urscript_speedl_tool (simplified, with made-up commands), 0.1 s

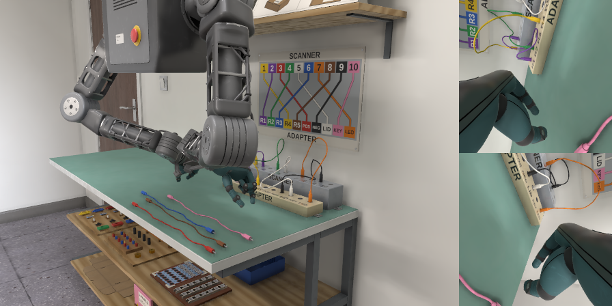R 49 358 1056, 38 78 -50, 82 -3 58, 12, tips 15 28 124, 15 66 125, 7 43 74, -10 40 66. L -165 367 1345, -36 73 58, -81 6 -58, 12, tips 15 -28 125, 15 -66 126, 6 -43 74, -10 -41 66. Base. Camera 444, 0 20 98, 100 0 0

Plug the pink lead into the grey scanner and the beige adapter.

right: speedl(in_tool([-0.058, -0.110, 0.103, -0.01, -0.80, -0.16]), a=5)
right: rq_move(221)
right: set_thumb([0.000, 0.000, 0.000])
right: set_index([0.000, 0.000, 0.000])
right: set_middle([0.000, 0.000, 0.000])
right: set_ring([0.000, 0.000, 0.000])
left: speedl(in_tool([-0.026, 0.118, 0.029, 0.09, -0.58, 0.28]), a=5)
left: rq_move(224)
left: set_thumb([0.000, 0.000, 0.000])
left: set_index([0.000, 0.000, 0.000])
left: set_middle([0.000, 0.000, 0.000])
left: set_ring([0.000, 0.000, 0.000])
set_base([0.000, 0.000, 0.00])
